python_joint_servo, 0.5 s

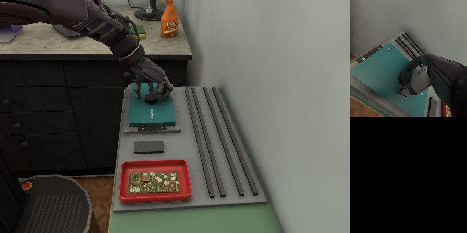R joints 110 25 -126 107 62 -56 91, 527 -59 930, -7 -5 -100, 100 3 -7, 53, tips 13 7 105, 20 72 105, 5 73 105, -8 34 54, -19 34 49. Torso joints 652. Base. Camera 520 -646 1317, 10 78 -61, 99 -9 5
arm.servo_j([1.913, 0.442, -2.206, 1.862, 1.081, -0.985, 1.594])
arm.gripper.move(0.053)
arm.move_thumb(0.013, 0.007, 0.105)
arm.move_index(0.020, 0.072, 0.105)
arm.move_middle(0.005, 0.073, 0.105)
arm.move_ring(-0.008, 0.034, 0.054)
arm.move_little(-0.019, 0.034, 0.049)
torso.move(0.652)
base.move(0.000, 0.000, 0.000)

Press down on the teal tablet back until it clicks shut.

arm.servo_j([1.964, 0.457, -2.180, 1.872, 1.150, -1.006, 1.544])
arm.move_thumb(0.013, 0.006, 0.104)
arm.move_ring(-0.008, 0.034, 0.055)
arm.move_little(-0.018, 0.033, 0.050)
